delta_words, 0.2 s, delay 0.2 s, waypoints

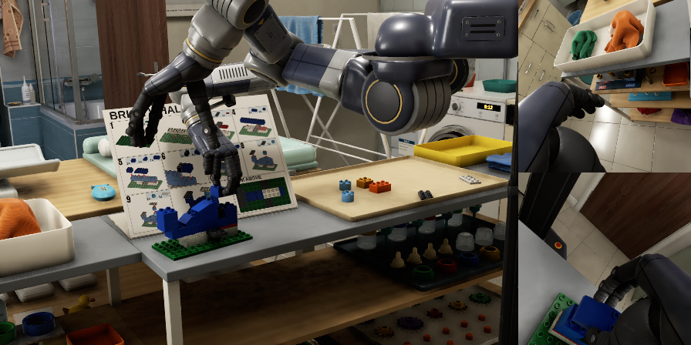R -86 373 1329, 0 100 0, 62 0 -78, 26, tips 15 26 124, 24 67 125, 6 66 125, -10 43 56, -22 42 51. L -127 195 970, 0 100 0, 92 0 -40, 96, tips 15 12 123, 21 -106 124, 4 -106 125, -13 -107 122, -28 -104 102. Base. Camera 487, -1 25 97, 100 3 0

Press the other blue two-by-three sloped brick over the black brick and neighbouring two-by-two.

R down 14 near 1 tipaway 1 cw 2 close 15t502524492i498490497m499488495r500500500l501500500 L right 0 tipaway 0 B499500500
